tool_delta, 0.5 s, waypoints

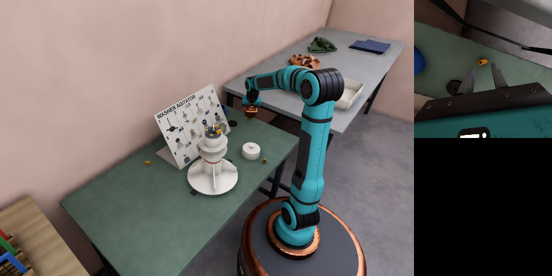R 264 873 1296, 2 99 14, 99 0 -16, 36. Base. Camera 921, 0 64 77, 100 0 0

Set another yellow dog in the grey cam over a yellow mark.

R498500534
